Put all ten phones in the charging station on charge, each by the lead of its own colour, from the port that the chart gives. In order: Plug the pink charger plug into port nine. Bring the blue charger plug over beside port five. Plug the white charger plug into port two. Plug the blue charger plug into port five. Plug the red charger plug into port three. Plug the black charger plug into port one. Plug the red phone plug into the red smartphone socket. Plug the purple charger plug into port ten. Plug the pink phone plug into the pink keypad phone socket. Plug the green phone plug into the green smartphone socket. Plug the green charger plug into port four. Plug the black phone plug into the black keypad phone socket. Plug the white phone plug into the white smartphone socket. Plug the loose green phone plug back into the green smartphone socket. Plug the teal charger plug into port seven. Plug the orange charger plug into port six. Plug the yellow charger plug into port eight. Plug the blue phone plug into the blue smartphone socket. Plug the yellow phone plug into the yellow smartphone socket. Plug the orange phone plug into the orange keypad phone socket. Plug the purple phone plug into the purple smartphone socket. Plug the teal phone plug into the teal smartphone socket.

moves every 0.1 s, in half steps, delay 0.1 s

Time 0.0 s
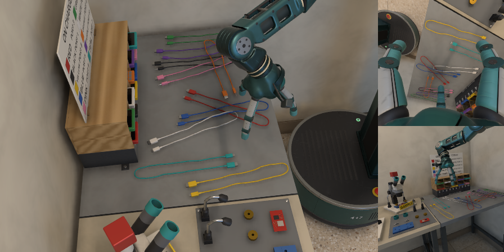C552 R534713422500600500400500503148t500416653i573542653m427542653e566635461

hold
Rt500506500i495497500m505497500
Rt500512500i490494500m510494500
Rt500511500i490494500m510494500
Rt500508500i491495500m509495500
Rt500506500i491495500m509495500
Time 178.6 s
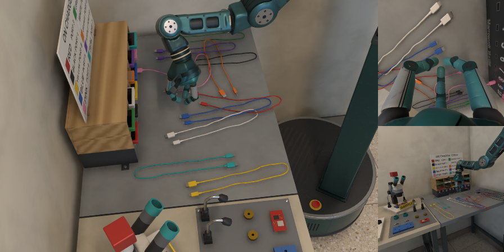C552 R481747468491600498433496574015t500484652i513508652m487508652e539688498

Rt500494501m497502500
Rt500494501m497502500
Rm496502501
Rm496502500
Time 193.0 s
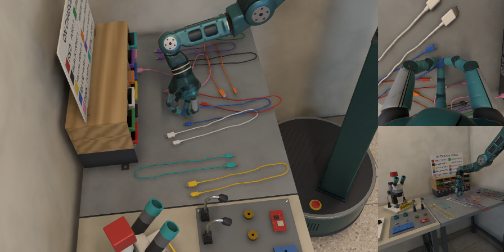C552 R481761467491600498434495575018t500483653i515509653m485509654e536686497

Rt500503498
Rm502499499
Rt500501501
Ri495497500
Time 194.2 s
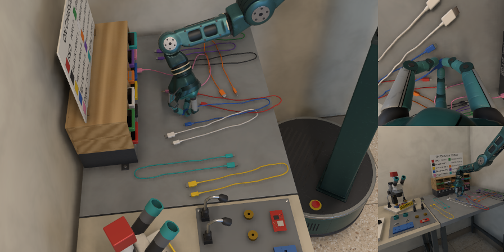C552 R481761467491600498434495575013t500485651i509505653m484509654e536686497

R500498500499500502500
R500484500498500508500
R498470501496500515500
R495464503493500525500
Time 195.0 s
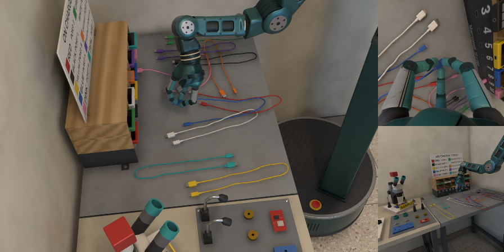C552 R473743469458590491440480578013t500486651i509505653m484509654e550698502

R445418511497506526500
R441418510497506524500
R443418511496506522500
R441418510497506518500
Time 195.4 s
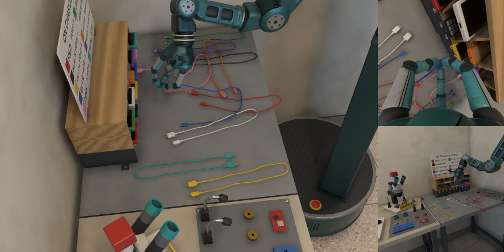C552 R461725471443582491448472581013t500486651i509505653m484509654e547696503

R439424510498506514500
R433436508501504504500
R434456506504504495500
R441482502503502490500
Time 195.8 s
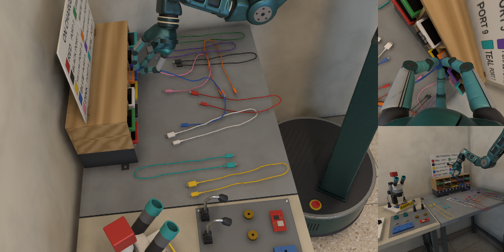C552 R449714472441580493451470582013t500486651i509505653m484509654e535685502

R457506498502502492500
R478510498
R494502498500500500500
hold
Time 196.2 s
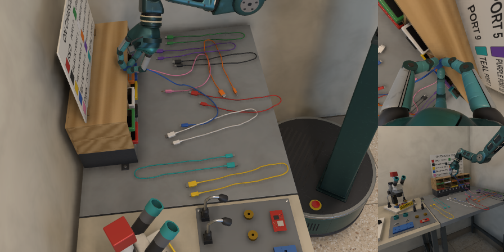C552 R443715472444583495450472582013t500486651i509505653m484509654e529679501

hold
hold
hold
hold
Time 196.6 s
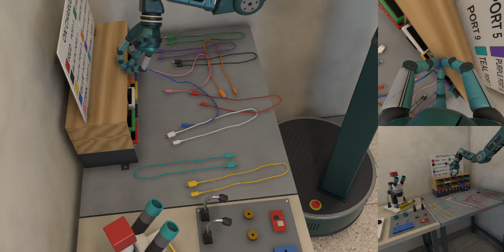C552 R443715472444583494450472582013t500486651i509505653m484509654e529679501

hold
hold
hold
R500504500501500498500t500497502i499500499
R501506498t500496503i499500498
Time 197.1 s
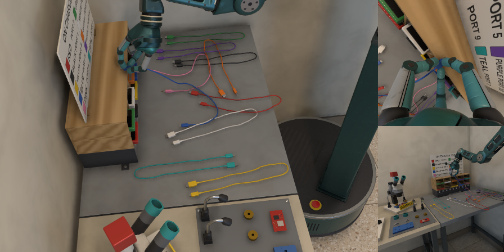C552 R443715472444583494450472582013t500485651i509505653m484509654e529679501

R501506498t500496503
R500504500m502499499
Rt500502499
R500502500t500503498i498499500
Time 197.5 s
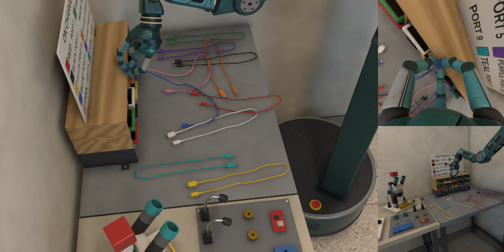C552 R443716472444583495450472582015t500481655i509505652m485509653e529679501

hold
R500502500
Rt500503499i500500501
Rt500494500m497502500
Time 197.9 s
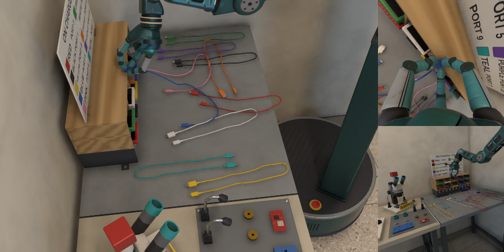C552 R443716472444583495450472582014t500482653i509505652m485509653e529679501

Rt500495499i499500501m495503500
Rt500495498i499499500m495503500
Rt500498500i498499499m499500500
Rt500500501i497499498m502499500
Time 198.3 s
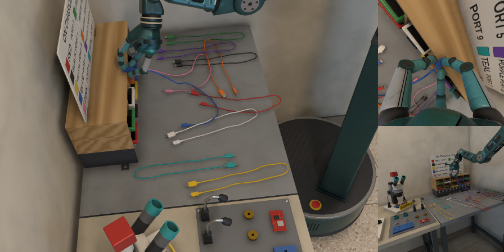C552 R443716472444583495450472582021t500477652i509505653m481511653e529679501

Rt500501501
Ri497499498m502499500
Rt500501500
hold
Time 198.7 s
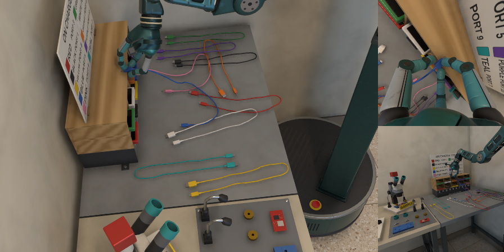C552 R443716472444583495450472582018t500478653i509505652m483510653e529679501

hold
Rt500506500i498499499m505497500
Rt500506499
Rm505497499
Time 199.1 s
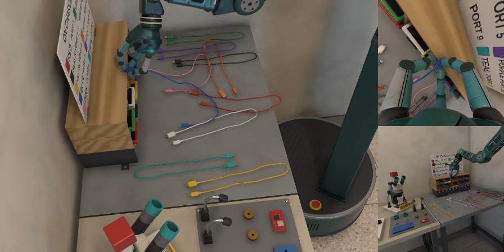C552 R443716472444583495450472582014t500481653i509505652m485509654e529679501

Rt500503499i498499500m507496498
Rt500505499m508496497
Rt500506498m508495496
Rt500508497m509495495
